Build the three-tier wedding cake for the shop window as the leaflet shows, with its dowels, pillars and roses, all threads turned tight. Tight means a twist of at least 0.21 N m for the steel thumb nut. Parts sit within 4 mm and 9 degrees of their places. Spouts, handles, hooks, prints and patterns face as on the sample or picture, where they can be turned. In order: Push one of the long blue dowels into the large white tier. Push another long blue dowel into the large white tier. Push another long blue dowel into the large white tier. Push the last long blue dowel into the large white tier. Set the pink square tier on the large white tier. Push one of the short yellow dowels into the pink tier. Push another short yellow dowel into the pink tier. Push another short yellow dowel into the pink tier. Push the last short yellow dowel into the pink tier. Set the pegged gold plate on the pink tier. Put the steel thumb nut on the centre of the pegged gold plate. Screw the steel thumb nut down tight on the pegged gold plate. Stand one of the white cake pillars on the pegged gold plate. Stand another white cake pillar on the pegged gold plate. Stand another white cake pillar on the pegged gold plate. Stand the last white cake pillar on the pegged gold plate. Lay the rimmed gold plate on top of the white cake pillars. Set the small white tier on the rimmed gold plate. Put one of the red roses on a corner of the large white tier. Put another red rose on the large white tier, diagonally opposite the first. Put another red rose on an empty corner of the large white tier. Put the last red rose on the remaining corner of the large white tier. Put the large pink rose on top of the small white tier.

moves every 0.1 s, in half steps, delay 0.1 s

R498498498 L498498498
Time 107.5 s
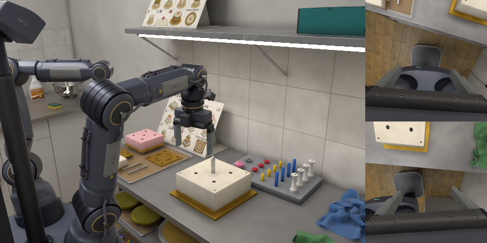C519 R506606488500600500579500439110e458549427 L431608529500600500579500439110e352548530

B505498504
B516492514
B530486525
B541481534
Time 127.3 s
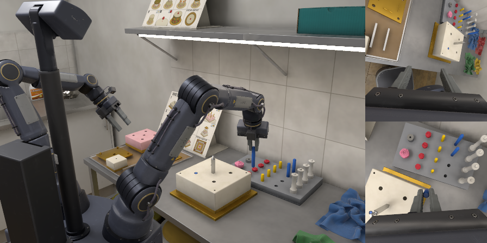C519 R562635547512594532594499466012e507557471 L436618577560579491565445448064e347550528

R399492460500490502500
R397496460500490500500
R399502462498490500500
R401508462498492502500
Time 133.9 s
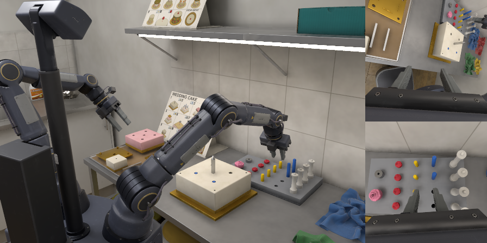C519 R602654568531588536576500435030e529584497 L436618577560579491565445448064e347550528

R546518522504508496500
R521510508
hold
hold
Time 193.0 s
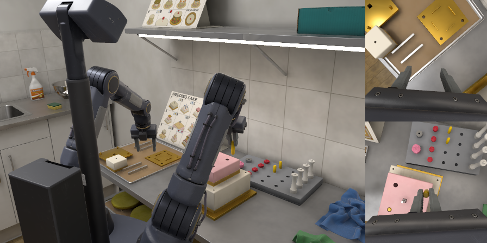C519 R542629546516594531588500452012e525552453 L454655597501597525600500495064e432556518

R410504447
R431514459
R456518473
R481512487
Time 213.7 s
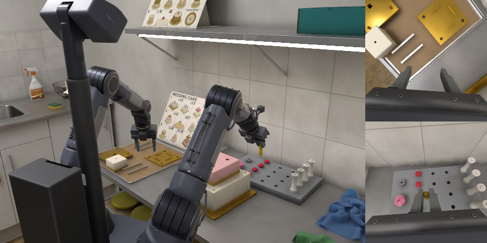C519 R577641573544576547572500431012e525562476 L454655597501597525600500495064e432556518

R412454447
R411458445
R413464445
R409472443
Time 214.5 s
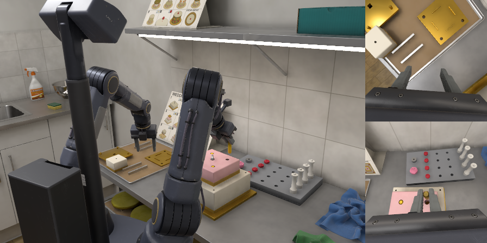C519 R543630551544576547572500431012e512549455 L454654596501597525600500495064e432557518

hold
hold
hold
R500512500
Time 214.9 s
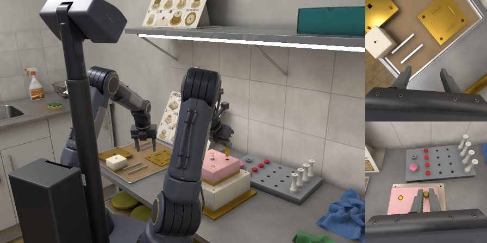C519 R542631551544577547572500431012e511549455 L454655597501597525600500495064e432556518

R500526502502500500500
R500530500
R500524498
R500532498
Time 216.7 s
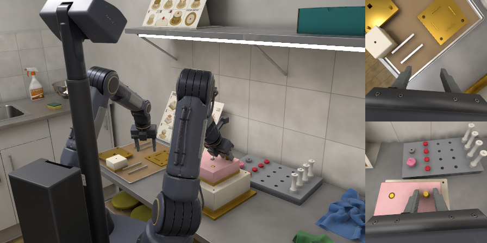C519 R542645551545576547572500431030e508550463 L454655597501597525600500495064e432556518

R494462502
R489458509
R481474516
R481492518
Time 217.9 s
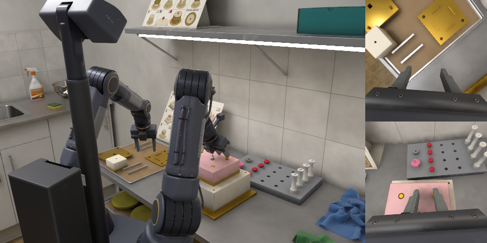C519 R539644555545576547572500431030e506551466 L454655597501597525600500495064e432556518

hold
hold
R500494498498500500516 L485502509500500500466
R504480498 L468504523
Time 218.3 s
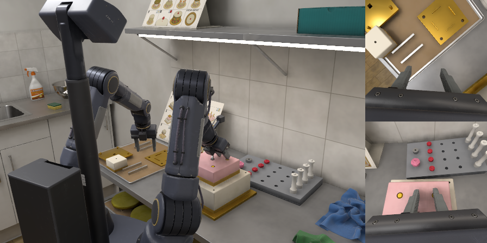C519 R539645555545576547572500431030e506551466 L453655597501597525600500495064e432557519

R524464498500496500500 L445506540
R550460496500494500500 L426508552
R576466496500492502500 L418512559
R590474495500490502500 L417514561
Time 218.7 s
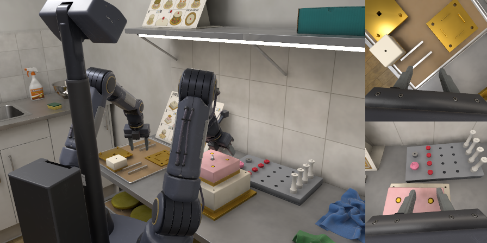C519 R546638555543576548575500433046e514551461 L441657606501597525600500495044e425559528

R598480496500488500500 L419514561
R598486496500488498500 L418514559
R600488496500488500500 L417516561
R596492494500486500500 L418516559
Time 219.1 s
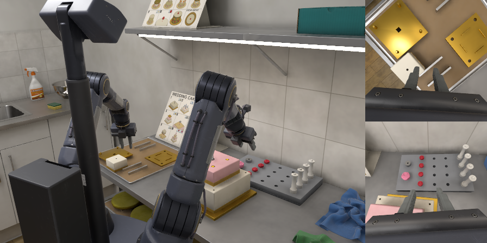C519 R570634554538577552581500441046e526554457 L421661622501597525600500495030e418565539

R600496494500486500500 L418516559
R600500494500488498500 L418518559
R598504494500488498500 L420518558
R590510495500490500500 L420520558
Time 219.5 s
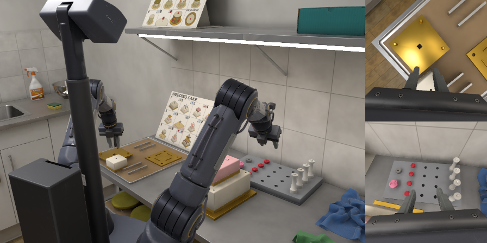C519 R589634554534577555585500448046e539561456 L405664633501597525600500495030e410575549

R570516494500492500500 L420524558
R542518497 L424528554
R516510497 L445528538
L466524523
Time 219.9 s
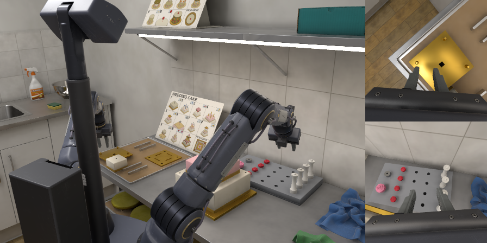C519 R602638553531577556588500452046e546566457 L388671647501597525600500495030e401589559

L485512509
hold
R500500498
hold
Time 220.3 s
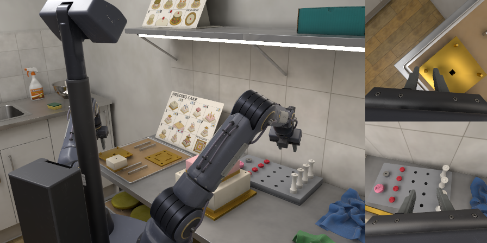C519 R602638553531577556588500452046e546566457 L386673648501597525600500495030e400591560

hold
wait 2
R502500498 L502496498
hold
hold
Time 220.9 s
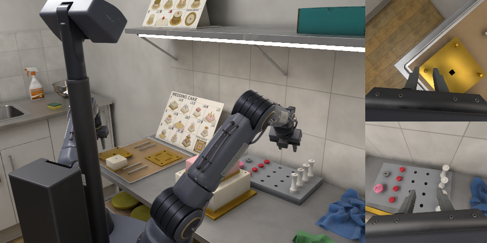C519 R602638553531577556588500452046e546566457 L386673648501597525600500495030e401591560

hold
L498516498500498500500
L496532498e507520509
L496534498
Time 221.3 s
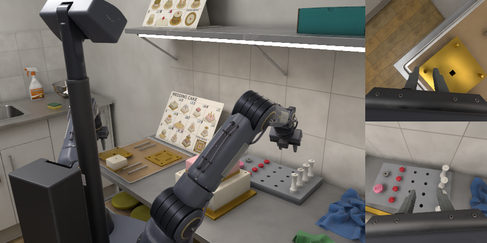C519 R602638553531577556588500452046e546566457 L386677648501597525600500496030e401593561

L498526498
L500512496
L500504496
hold
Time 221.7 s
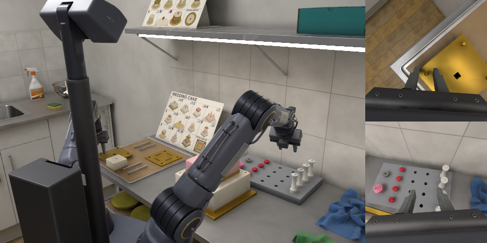C519 R602638553531577556588500452046e546566457 L386680648501597525600500496030e401594562

hold
L500498498500500500470
hold
hold
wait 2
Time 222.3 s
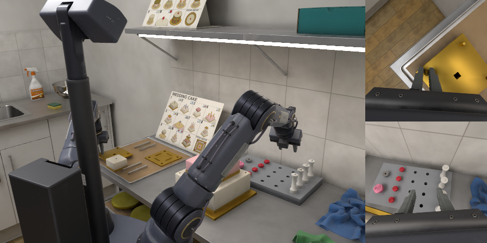C519 R602638553531577556588500452046e546566457 L386680648501597525600500496009e401594562

hold
L500488498
L500472498
L496460502
L489462507
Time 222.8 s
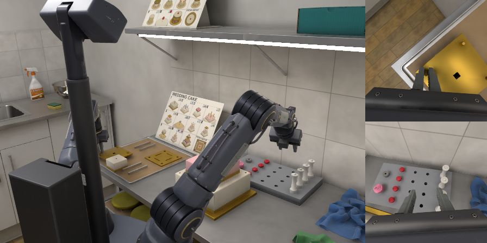C519 R602638553531577556588500452046e546566457 L386677648501597525600500496009e401593561

L483464509
R498498498 L481460512
L500448498502500498500
L530440474
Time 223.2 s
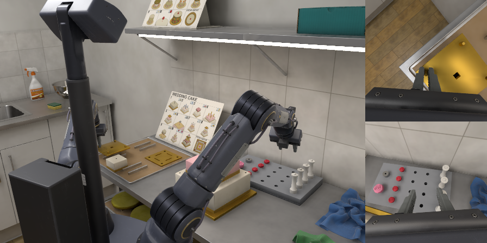C519 R602638553531577556588500452046e546566457 L382668651501597525600500496009e399592560

L558438453
L571444440
L575452436
L577456436
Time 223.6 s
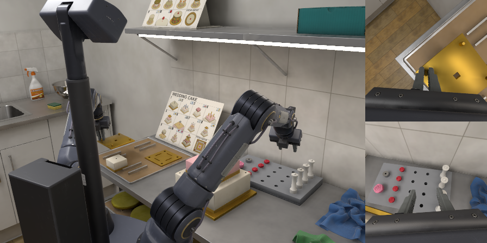C519 R602638553531577556588500452046e546566457 L395656641501596526600500496009e406574549

R500498498 L577460436
L577464436e536452445
L579466434
L579466434
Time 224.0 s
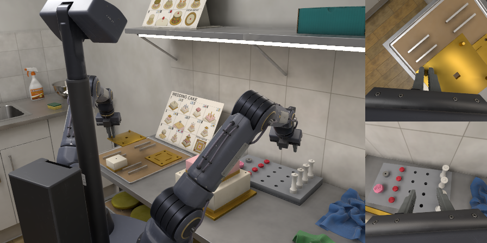C519 R602638553531577556588500452046e546566457 L412648627501596526600500496009e413563536

L581468433
L579470434
L581470433
L581472433
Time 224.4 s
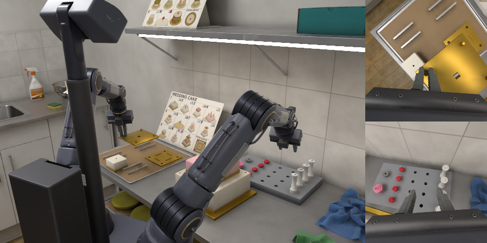C519 R602638553531577556588500452046e546566457 L432641611501596526600500496009e417555524

L581474433
L579474434
L581476431
L583478431e527490458
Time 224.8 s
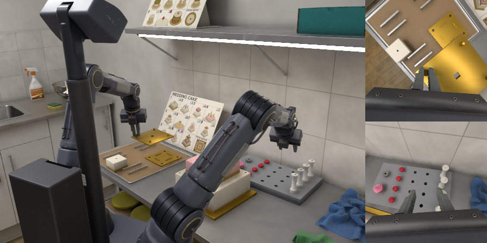C519 R602638553531577556588500452046e546566457 L448636599501597526600500496009e420551514

L583480431500502500500
L581480433
L581482433
L581484431
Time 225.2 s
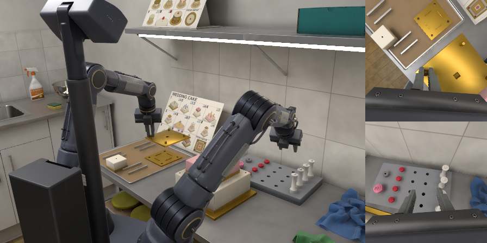C519 R603638553531577556588500452046e546566457 L466632584501596526600500495009e426550505

L583486431
L583488431
L581492435
L585496433
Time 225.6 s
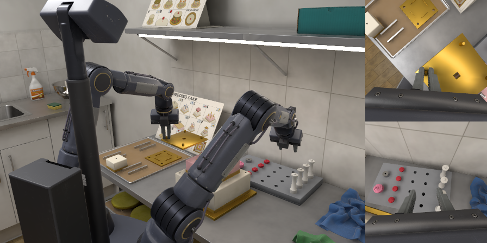C519 R603638553531577556588500452046e546566457 L484630569501597526600500495009e434551498

L585502435e552518472
L583512439e556522473
L572520450e551524482
L548526472e540520493
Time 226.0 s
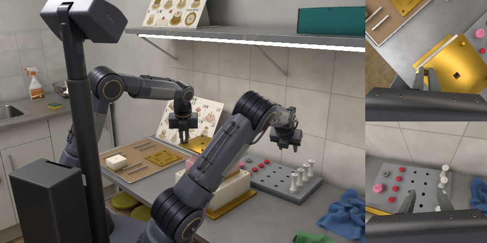C519 R603638553531577556588500452046e546567457 L503631556501597526600501495009e445555492

L525520488
L508508495
hold
hold
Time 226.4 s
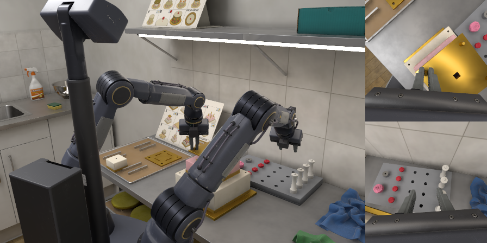C519 R603638553531577556588500452046e546566457 L508635553501597526600500495009e448557492

hold
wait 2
L494498502
hold
hold
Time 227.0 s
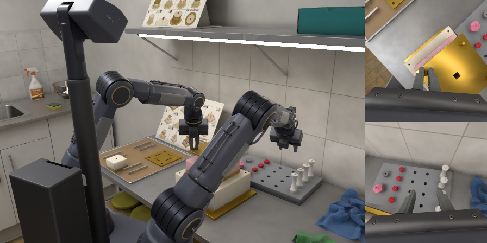C519 R603638553531577556588500452046e546566457 L508635554501597526600500495009e448557492

L498498498
hold
L498500498
L498512498498500498500
L498526498
L498530500
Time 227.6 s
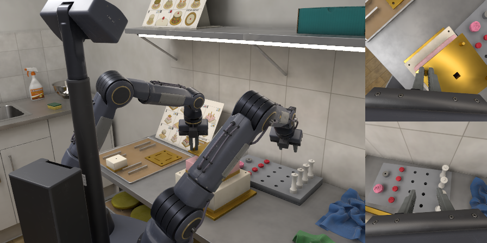C519 R603638553531577556588500452046e546566457 L508638554501597525600500495009e448557493

L496526498500500498500
L496524498
L496520500
L498512500
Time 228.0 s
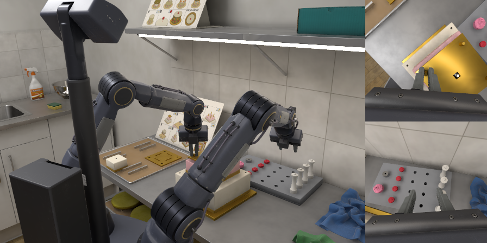C519 R603638553531577556588500452046e546566457 L508643554502597525600499495009e450558493

hold
L498500498
hold
L498500498500500500521
hold
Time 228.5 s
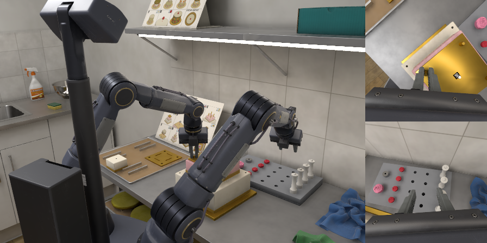C519 R603638553531577556588500452046e546566457 L508644554502597525600500495009e450558493

hold
hold
hold
hold
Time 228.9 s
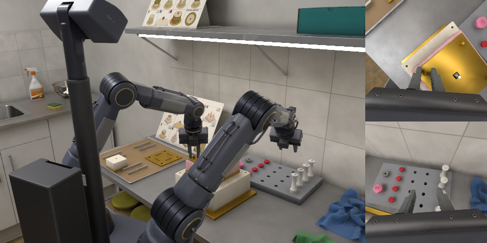C519 R603638553531577556588500452046e546566457 L508644554502597525600499495030e450558493

R496498502 L496498500
R487504517 L496484500
R479514538 L496470502
R469526563 L489468515500506500500
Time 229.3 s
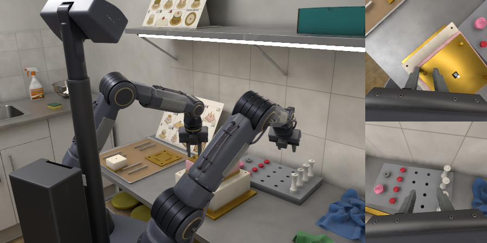C519 R601640557531577556588500452046e546567460 L508641554502597525600500495030e449558493

R456536584 L481474536500512500500
R453540592 L469486561500518500500
R453540592 L460496579500524500500
R453540592 L457504590500530500500
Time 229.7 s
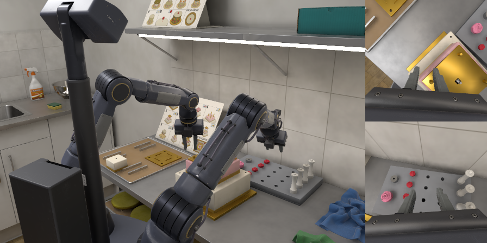C519 R591650579531577556588500452046e543574477 L501638569505597524598500479030e444556501

R453542592 L457512590502532500500
R457544590 L459514586502532500500
R457546588 L459516586500534500500
R457548586502498500500 L457520586500534500500
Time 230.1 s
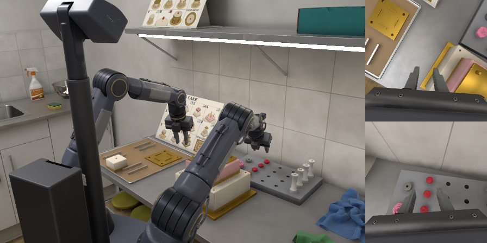C519 R583659597531577556588500452046e538587495 L494641586510597523591500459030e439558516

R458550582 L457522586502534498500
R469546561 L459524586502534498500
R481536536 L458526584500532500500
R491518515 L460532581500530500500
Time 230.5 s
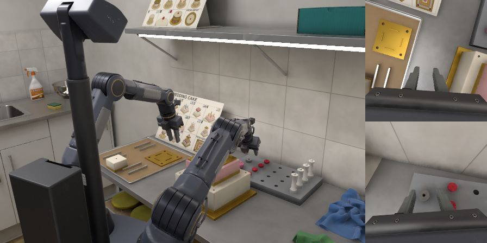C519 R576669610530577556588500452046e533602506 L485647605516597519578500437030e434565531

L464534575502526500500
L472532554502520500500
L484526529502512500500
L493514511
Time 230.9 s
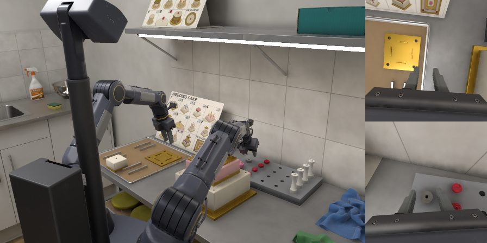C519 R576670611530577557588500452046e533603506 L479654617519597517567500426030e431572541

R500498496
L500498498500500500500
hold
hold
hold
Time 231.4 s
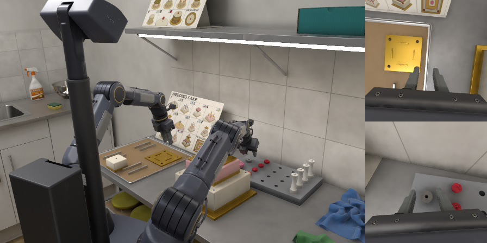C519 R576670611530577557588500452046e533603506 L479655618519597517567500426030e431573542

hold
L502498496
hold
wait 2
R498516498
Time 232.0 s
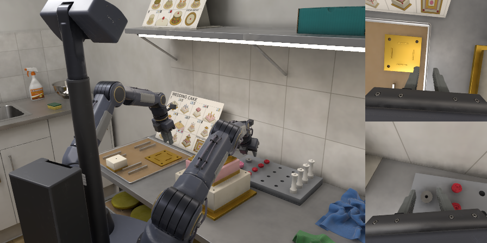C519 R576670611530577557588500452046e533603506 L479655618519597517567500426030e431573542

R498534498
R500538498
R500528498
R498514496
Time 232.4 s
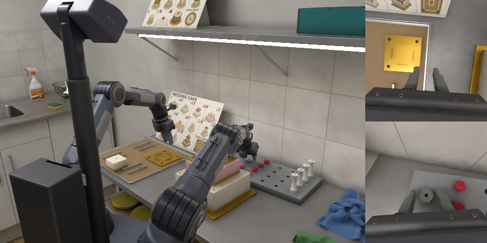C519 R576677611530577557588500452046e533607507 L479655618519597517567500426030e432573542

R498504496
hold
hold
R500498498500500500460
R500498498500500500460
